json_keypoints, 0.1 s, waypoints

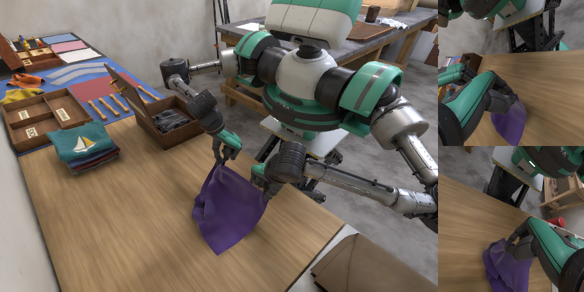R 364 -41 119, 23 -2 -97, -91 36 -22, 0, tips 15 38 124, 16 53 125, 6 45 62, -11 43 55, -23 42 51. L 364 142 109, 17 0 -98, 65 75 12, 0, tips 15 -46 121, 17 -54 124, 7 -45 63, -10 -43 56, -22 -42 51. Base. Camera 749 384 641, -51 -59 -63, -75 66 0
{"right": {"points": [337.3, -38.1, 235.4, 373.6, -44.6, 120.8, 355.4, -37.4, 116.4], "thumb": [15.0, 38.4, 124.1], "index": [16.4, 53.1, 125.0], "middle": [6.4, 45.1, 62.3], "ring": [-10.6, 43.3, 55.2], "little": [-22.6, 41.9, 50.7]}, "left": {"points": [343.0, 141.2, 227.0, 370.5, 149.0, 110.0, 357.5, 134.0, 107.7], "thumb": [15.0, -45.6, 121.0], "index": [16.9, -54.0, 123.7], "middle": [6.7, -45.0, 62.8], "ring": [-10.4, -42.6, 55.8], "little": [-22.0, -42.2, 50.9]}, "base": [0.0, 0.0, 0.000]}

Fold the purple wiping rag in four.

{"right": {"points": [323.4, -41.3, 212.7, 352.5, -47.8, 96.1, 334.2, -40.5, 92.8], "thumb": [17.9, 59.0, 115.7], "index": [20.6, 33.1, 115.7], "middle": [6.4, 45.1, 62.4], "ring": [-10.1, 43.1, 55.4], "little": [-22.1, 41.9, 51.0]}, "left": {"points": [323.4, 137.5, 204.0, 354.5, 145.1, 87.9, 341.3, 130.3, 85.1], "thumb": [20.9, -79.1, 99.3], "index": [24.7, -16.8, 98.6], "middle": [6.6, -44.6, 63.2], "ring": [-10.6, -42.8, 55.4], "little": [-21.4, -41.3, 51.6]}, "base": [-0.3, -0.4, 0.000]}
